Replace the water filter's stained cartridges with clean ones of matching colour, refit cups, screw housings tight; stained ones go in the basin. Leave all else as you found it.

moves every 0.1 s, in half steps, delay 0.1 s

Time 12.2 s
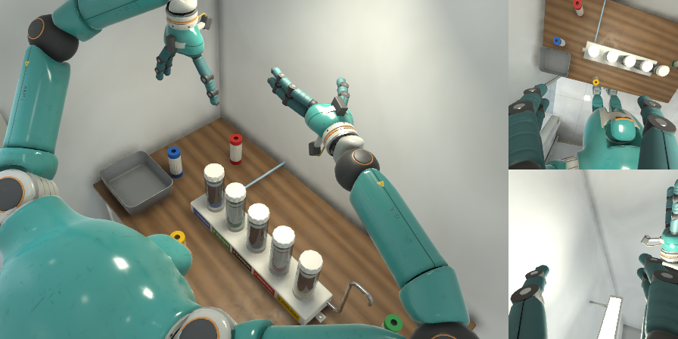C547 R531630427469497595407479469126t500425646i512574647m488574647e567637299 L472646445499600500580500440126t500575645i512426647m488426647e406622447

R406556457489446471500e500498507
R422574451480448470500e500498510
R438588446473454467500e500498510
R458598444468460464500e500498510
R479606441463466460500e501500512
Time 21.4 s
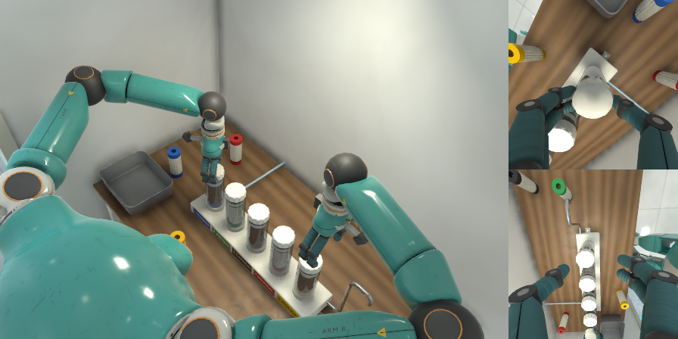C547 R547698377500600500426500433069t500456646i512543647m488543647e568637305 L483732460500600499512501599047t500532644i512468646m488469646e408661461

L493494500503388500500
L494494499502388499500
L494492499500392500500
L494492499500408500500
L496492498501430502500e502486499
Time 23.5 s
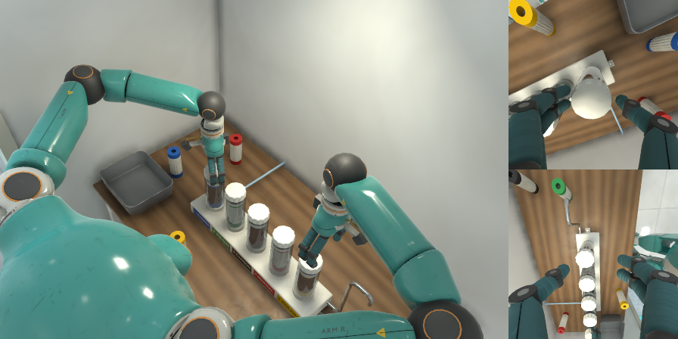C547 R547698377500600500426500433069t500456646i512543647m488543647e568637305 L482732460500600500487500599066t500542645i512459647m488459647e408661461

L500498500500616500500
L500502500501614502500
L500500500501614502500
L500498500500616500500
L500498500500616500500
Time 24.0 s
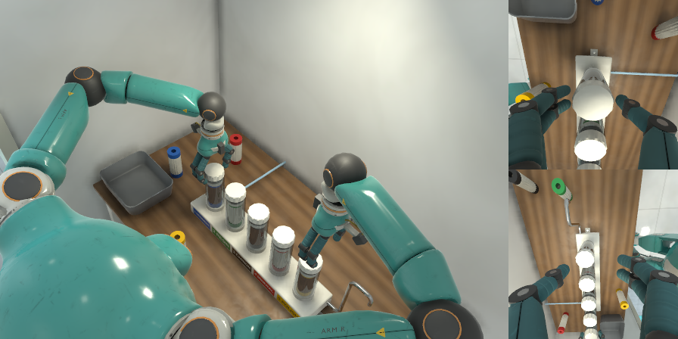C547 R547698377500600500426500433069t500456646i512543647m488543647e568637305 L482732460499600500582500557065t500542646i512459647m488459647e408662461

L500500500500614503500e500498500
L500500500500614503500
L501500502500616500500
L500500500500616500500
L500498500498616501500
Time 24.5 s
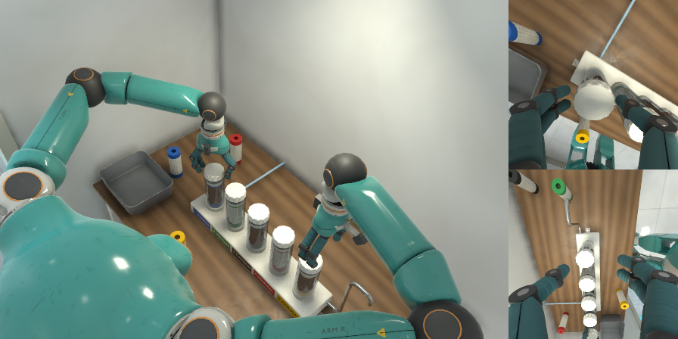C547 R547698377500600500426500433069t500456646i512543647m488543647e568637305 L482732460500600500589500454065t500542646i512459647m488459647e408663461

L500498500498616501500
L500500500500614500500e498498501
L500500500500614500500
L500500500501616502500
L500498500501616502500
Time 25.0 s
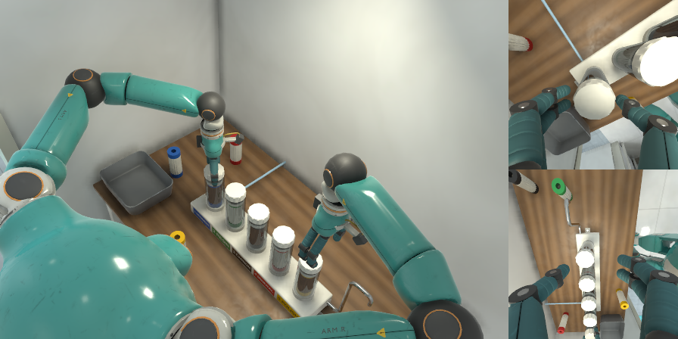C547 R547698377500600500426500433069t500456646i512543647m488543647e568637305 L482732460500600500500500400065t500542646i512459647m488459647e408663462

L500500500498614501500
L500500500498614501500
L500500500500612500500e500498500
L500500500500596500500
L500500500500574500500
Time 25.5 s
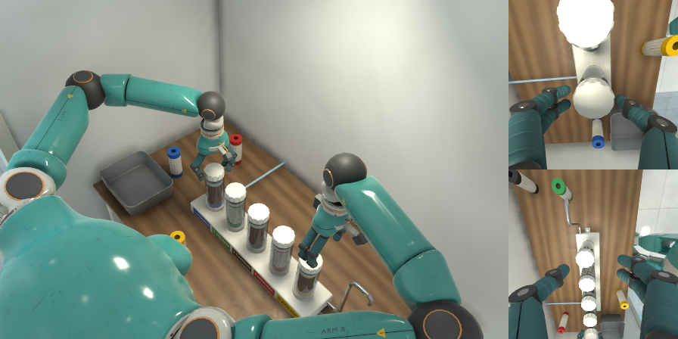C547 R547698377500600500426500433069t500456646i512543647m488543647e568637305 L482732460501600500412500453065t500542646i512459647m488459647e408664462

L500500500501542502500
L500500500501514502500
hold
hold
L498500501t500492500i500508500m500508500
L498500501500498500500t500488500i500512500m500512500
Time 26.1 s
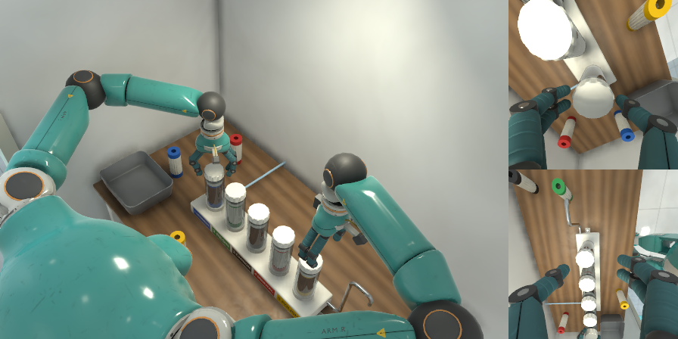C547 R547698377500600500426500433069t500456646i512543647m488543647e568637305 L482732460500600500401500487065t500542646i512459647m488459647e408664462

L498500501500496500500t500488500i500512500m500512500
L497500500500494500500t500489498i500508499m500508499
L497500500500488500500t500474491i500521494m500519495
L498500501499476498500t500459480i500533488m500531489
L500498500499458498500i500534488m500532489
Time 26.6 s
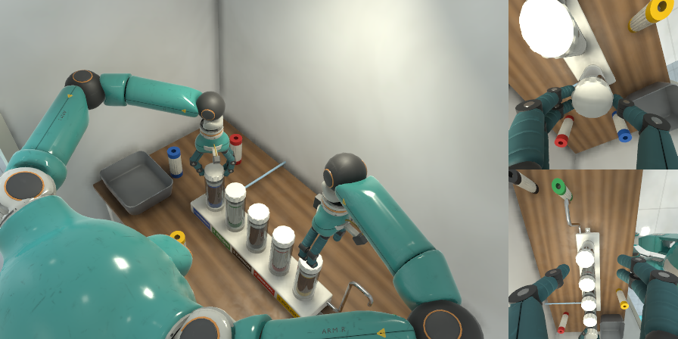C547 R547698377500600500426500433069t500456646i512543647m488543647e568637305 L482732460500600500402500482049t500533646i512466647m488468647e407664462

L500498500500438500500t500459481i500536488m500533489
L501498502500414500500t500461482i500535488
L501498502500394500500m500532489
L501496502500386500500t500462483i500534489m500531490e502490499
L502496503502386499500t500463484m500530490
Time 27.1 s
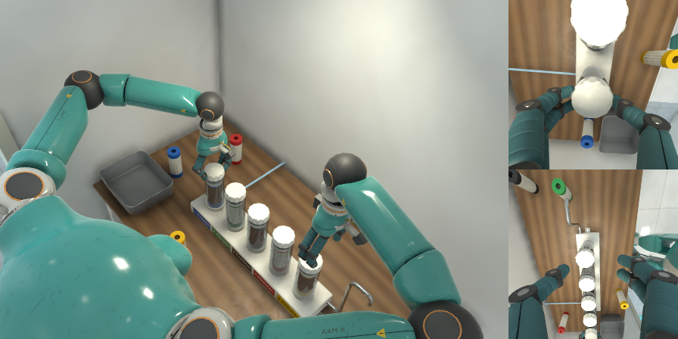C547 R547698377500600500426500433069t500456646i512543647m488543647e568637305 L482732460500600500435500424047t500531645i512466647m488468646e407665462

L501496504502386499500i500533489
L501496504500384497500
L502496506502384499500
L500496507502384499500e503490498
L500496507502384499500
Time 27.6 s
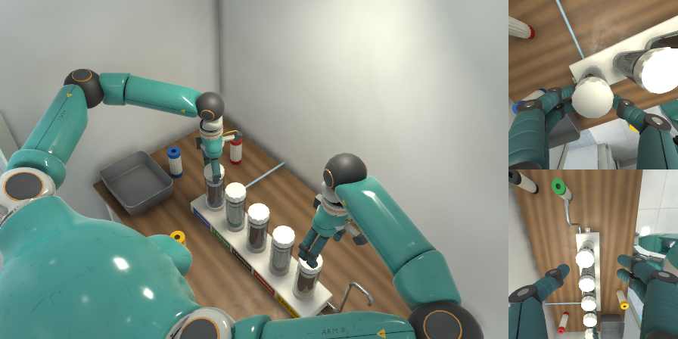C547 R547698377500600500426500433069t500456646i512543647m488543647e568637305 L482731459500600500536500407047t500532645i512467647m488469646e407663462

L499496508502384499500
L499496508502384499500
L499496508502384499500
L497496510502384499500i500531490m500528491e500488500
L496494508502384499500
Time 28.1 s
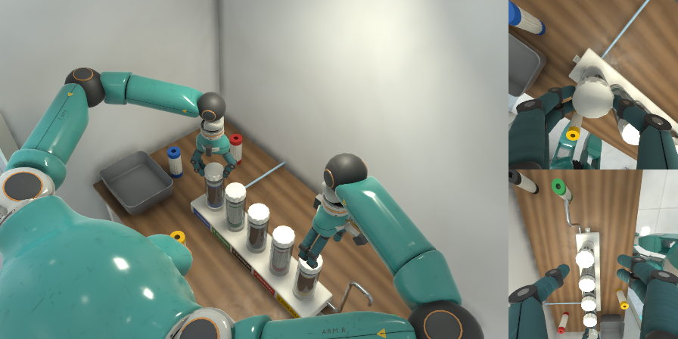C547 R547698377500600500426500433069t500456646i512543647m488543647e568637305 L483731459500600500599500489047t500532645i512467647m488469646e408662461

L496494508502384499500
L494494509502384499500
L493494508502384499500
L493494508502384499500
L494494505500384500500e499486498
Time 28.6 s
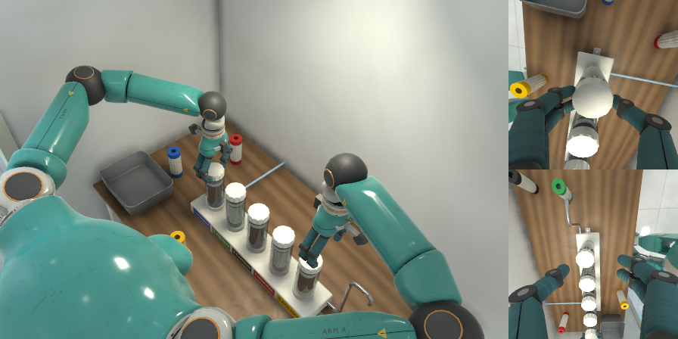C547 R547698377500600500426500433069t500456646i512543647m488543647e568637305 L483731460500600500556500583047t500532645i512467647m488469646e409661461

L494494505500386500500
L492494503503384500500
L494494502503384500500
L494494502501386502500
L496494501500390500500
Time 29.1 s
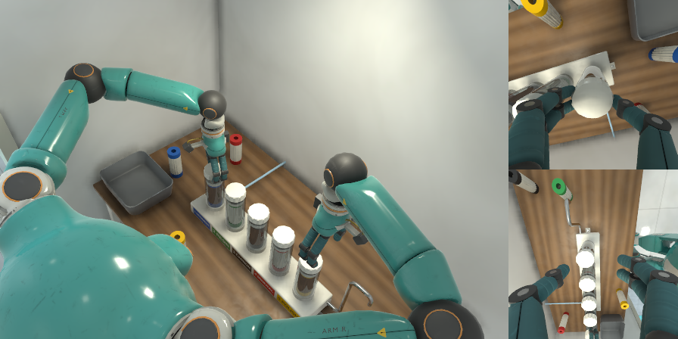C547 R547698377500600500426500433069t500456646i512543647m488543647e568637305 L483731460500600499453501588047t500532645i512467647m488469646e409659461

L496494501503404500500
L497492500503424500500
L497494500501458502500
hold
hold
